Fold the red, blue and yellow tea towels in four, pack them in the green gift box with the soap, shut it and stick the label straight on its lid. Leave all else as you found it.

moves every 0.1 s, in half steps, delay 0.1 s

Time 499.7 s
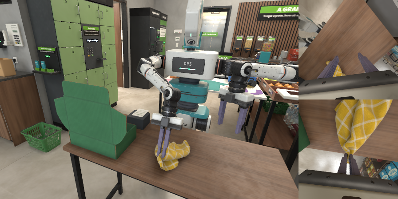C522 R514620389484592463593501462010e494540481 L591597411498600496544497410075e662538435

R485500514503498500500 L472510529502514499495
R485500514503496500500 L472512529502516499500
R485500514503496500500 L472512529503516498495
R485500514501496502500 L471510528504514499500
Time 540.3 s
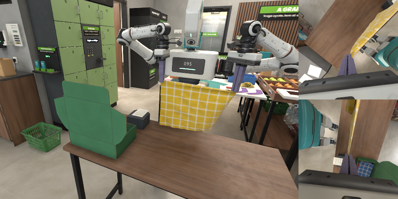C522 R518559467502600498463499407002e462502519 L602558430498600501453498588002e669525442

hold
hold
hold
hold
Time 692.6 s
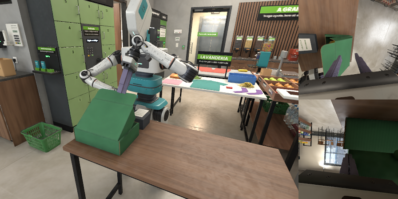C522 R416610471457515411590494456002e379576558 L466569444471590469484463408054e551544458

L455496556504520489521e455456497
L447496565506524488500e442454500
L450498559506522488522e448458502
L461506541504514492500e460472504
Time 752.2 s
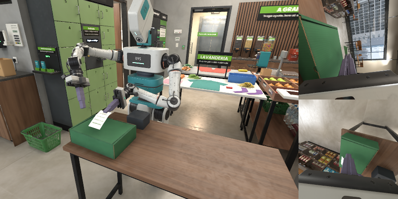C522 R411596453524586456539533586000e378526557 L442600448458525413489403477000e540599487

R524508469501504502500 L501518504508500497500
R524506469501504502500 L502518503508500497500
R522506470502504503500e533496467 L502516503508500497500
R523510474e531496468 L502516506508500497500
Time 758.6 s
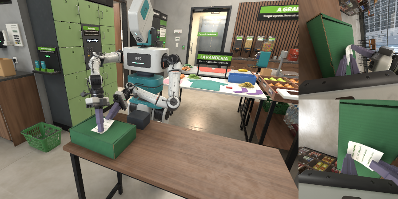C522 R440617430513591461542531585000e413539527 L443613452462547420480412458013e540601490

hold
hold
hold
L500500500
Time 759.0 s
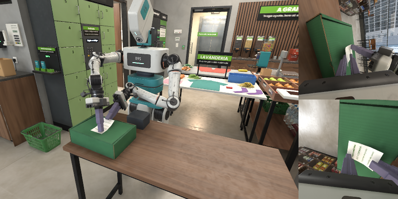C522 R440617430513591461542531585000e413539527 L443613452462547420480412458013e539601490

L503496508
L508490517
L510488523
L510490520
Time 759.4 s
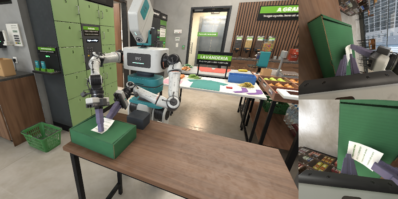C522 R440617430513591461542531586000e413539527 L444611454462547420480412458013e540601490

L509490518
L508490517
L505494509
hold
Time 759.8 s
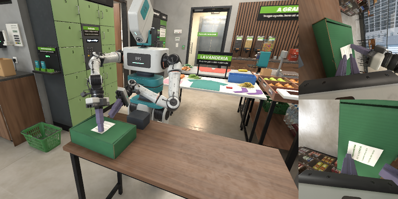C522 R440617430513591461542531586000e413539527 L446609458462547420480412458013e540602491

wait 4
L497502500
hold
hold
hold
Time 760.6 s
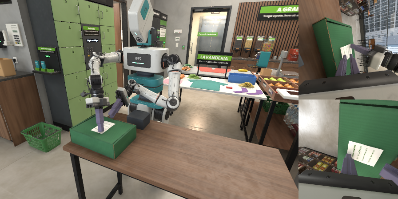C522 R440617430513591461542531586000e413539527 L446609458462547420480412458013e540602491

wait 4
R499508498 L525490493508500497505
R499510498 L551480488515502493511
L562476485517502492500
L559478484515500490517
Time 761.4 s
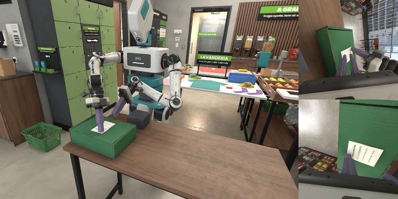C522 R440617430513591461542531585000e413539527 L453606457463554424477416452018e543601489

L557476486515500490500
R499508498 L559476484517502492507
R499496498 L567480475518500491500
R496484501 L577484468521498488508
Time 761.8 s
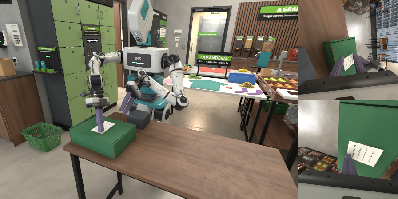C522 R440617430513591461542531586000e413539527 L469600452466567433470425441037e554595484

R485482507 L578482467523500487500
R473486514 L578480467523500490507e559450474
R464496516 L578482467523500490500e575428469
R467506516 L578482467521500488508e579412471
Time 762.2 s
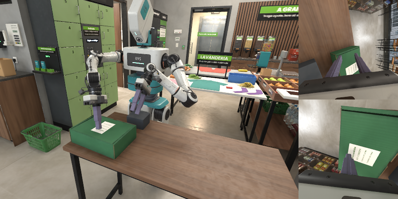C522 R434614432513591461542531585000e407536530 L486596445472580446464439429052e567584479

R482514509 L578482467523500487500e578408480
R494514502 L573482470521500488500e568412490
R500516500 L545490483513500495500e543450500
R500514500 L515498496e514484502
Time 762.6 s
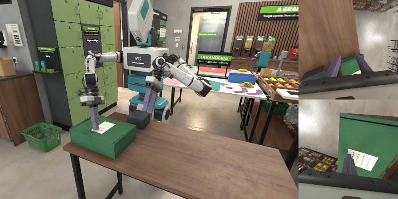C522 R432617433513591461542531586000e405537531 L501592439479588458460453421060e581568476

R500510500
hold
hold
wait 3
R500496500
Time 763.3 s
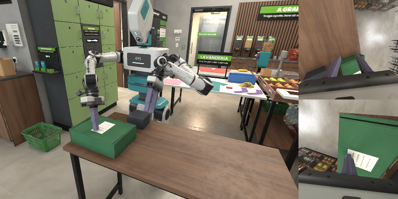C522 R432617433513591461542531585000e405538531 L501592439479588458460453421060e582567476

R501486504
R508482517
R517486532
R519496541e476466518
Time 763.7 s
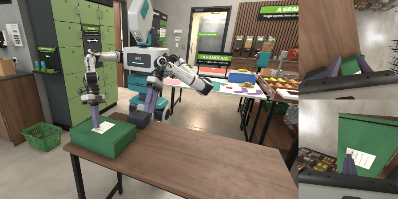C522 R433615436513591461542531585000e404535532 L501592439479588458460453421060e581567476

R518506539e481474515
R511512524e491490507
R503516508e500502500
R502518499
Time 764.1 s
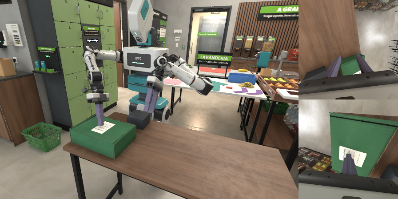C522 R436616443513591461542531585000e400530535 L501592439479588458460453421060e582567476

R502516499
R500510500
R500510500
hold
R500510500
hold
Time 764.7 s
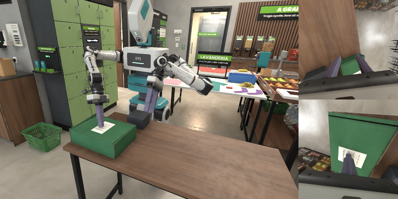C522 R436618443513591460542531585000e400531534 L501592439479588458460453421060e581567476

hold
R500496500
R502484499
R514480492
R529484485
R536498484
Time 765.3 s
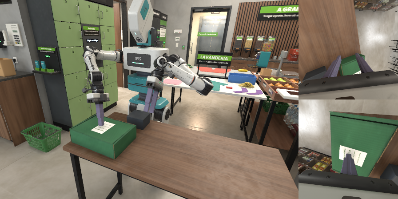C522 R438615442513591461542531586000e401530534 L501592439479588458460453421060e581567476

R533508484
R518512491
R505514496
R500518500e503506498
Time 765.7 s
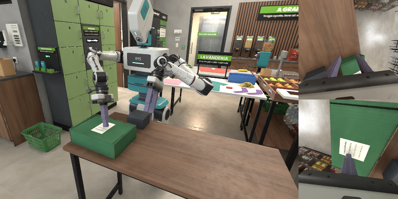C522 R444616439513591461542531586000e406532531 L501592439479588458460453421060e581567476

R500516500e503504498
R500510500e502502499
hold
R500510500
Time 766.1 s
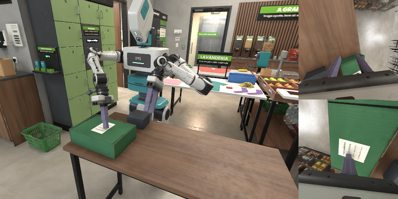C522 R444618439513591461542531585000e407532531 L501592439479588458460453421060e582567476

hold
hold
R500496500
R502484503
R508480517
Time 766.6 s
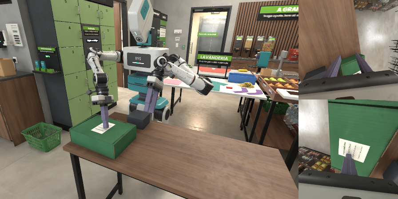C522 R444617439513591461542531586000e407532531 L501592439479588458460453421060e582567476

R516486533
R519496541e488466514
R517506538
R510512523
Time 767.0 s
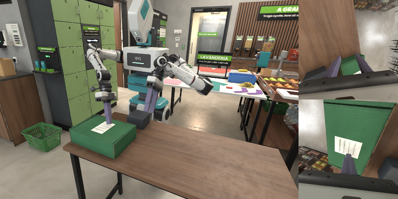C522 R448615447513591461542531585000e404525533 L501592439479588458460453421060e582567476

R503516508
R501520502
R500518500
R500510500
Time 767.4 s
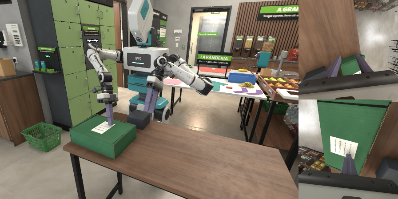C522 R448618448513591461542531585000e404526533 L501592439479588458460453421060e581567476

R500510500
hold
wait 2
R500496500
R498482501
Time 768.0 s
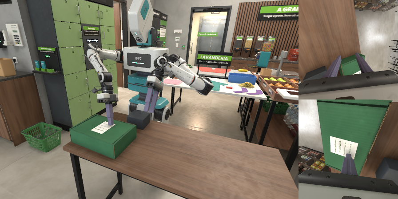C522 R448618448513591461542531585000e404526533 L501592439479588458460453421060e582567476

R487478505
R471484512
R465496517e474492518
R467506516e477496516
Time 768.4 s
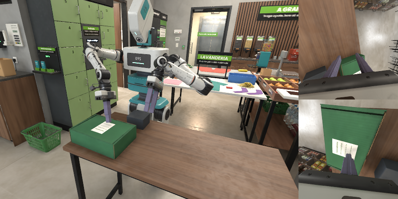C522 R443615450513591461542531585000e399524537 L501592439479588458460453421060e582567476

R482512509e488502507
R494516502e497508500
R500518500e502510496
R500518500e502510496
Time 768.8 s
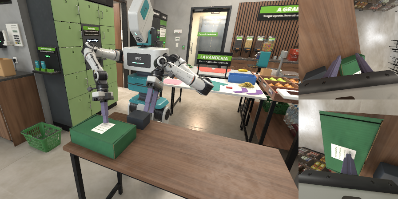C522 R441617452513591461542531586000e398525537 L501592439479588458460453421060e582567476

R500512500e502504499
Re502502499
hold
hold
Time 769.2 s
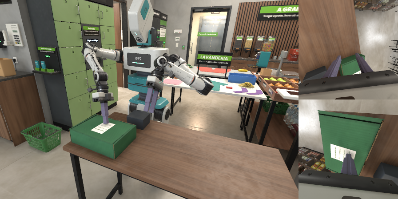C522 R441618452513591460542531585000e398525537 L501592439479588458460453421060e582567476

hold
R500496500
R500480500
R500466500
R497458502500500500513
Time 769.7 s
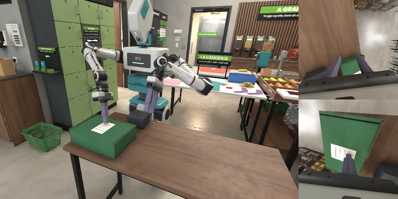C522 R441616451513591461542531586000e398524538 L501592439479588458460453421060e582567476

R484450515
R471440528500500500525e471460538
R462434532e467458546
R460438536502500499518e464466548
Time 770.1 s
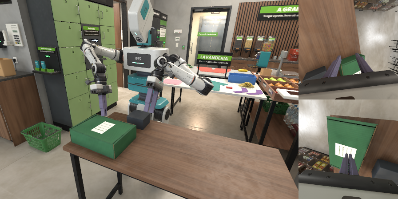C522 R436603456513591461542531585024e392516545 L501592439479588458460453421060e582567476

R455454546e458474556
R446468558500498500507e454480564
R440474562e453486573
R440474562500500500507e455492573
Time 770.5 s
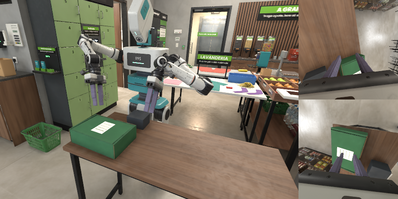C522 R425593467513591460541531586039e382511560 L501592439479588458460453421060e582567476

R441476561e460496575
R441476561503500500507e464498574
R441474561e468502576
R441474561500500500507e470506579
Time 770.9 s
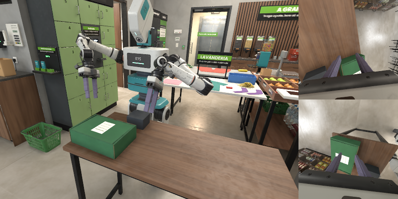C522 R414588479513591461542531586053e375510573 L501592439479588458460453421060e582567476

R441476564e474512581
R444476559e480514572
R467486536e491508540
hold
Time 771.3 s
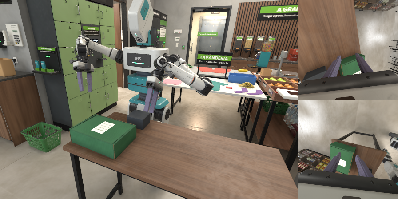C522 R400582493514591460542532585060e369513592 L501592439479588458460453421060e582567476

R499502498503500500500
hold
R500500500
hold
